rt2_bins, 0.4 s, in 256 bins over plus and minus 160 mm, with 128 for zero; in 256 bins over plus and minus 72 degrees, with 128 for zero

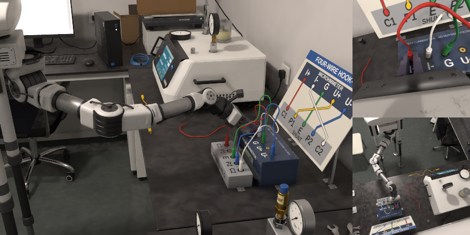R 1024 -166 123, 83 -6 -55, -7 -100 1, 11. Camera 417 -1430 804, 22 88 -42, 97 -24 -1

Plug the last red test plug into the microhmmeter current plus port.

0 128 128 128 128 128 128 192
